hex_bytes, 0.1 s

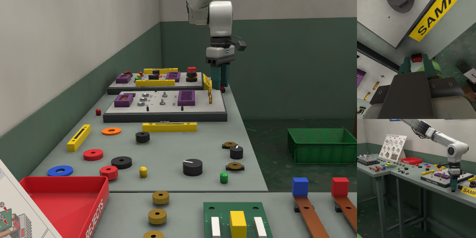R 130 280 1253, 0 100 0, 65 0 76, 36. Base. Camera 310, -1 30 95, 100 3 0

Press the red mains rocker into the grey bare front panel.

8028048248008008009E8800800800
